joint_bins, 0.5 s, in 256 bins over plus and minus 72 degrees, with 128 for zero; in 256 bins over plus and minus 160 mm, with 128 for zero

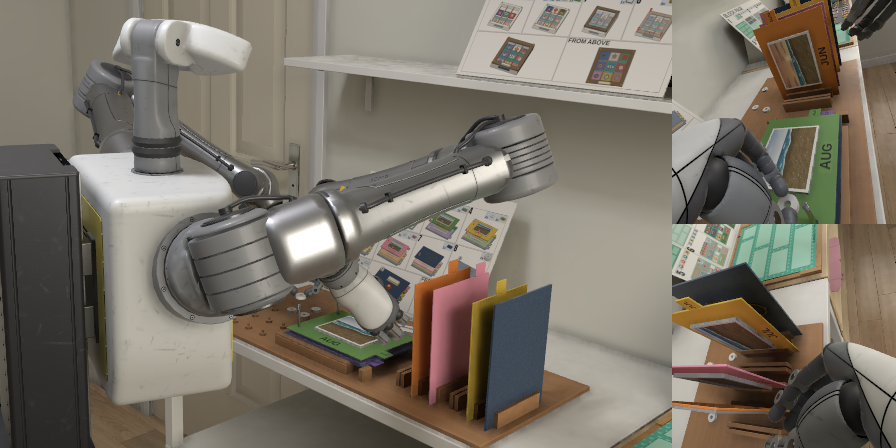R joints 105 25 -89 129 -122 89 50, 454 67 172, 58 65 -49, 31 -73 -61, 13, tips 16 36 134, 25 65 135, 6 65 135, -12 66 132. L joints 69 110 -93 138 102 -24 -4, 424 374 106, -13 -18 -98, -80 60 0, 4, tips 17 -36 122, 18 -65 124, 7 -47 73, -11 -45 65. Torso joints 672. Base. Camera -233 -1168 697, 41 87 -26, 91 -42 3

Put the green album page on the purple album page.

144 132 122 127 146 143 109 31 128 128 128 128 128 128 128 128 128 128 128 128 128 128 128 128 127 128 128 0 128 128 128 128 128 128 128 128 128 128 128 128 130 128 128 128
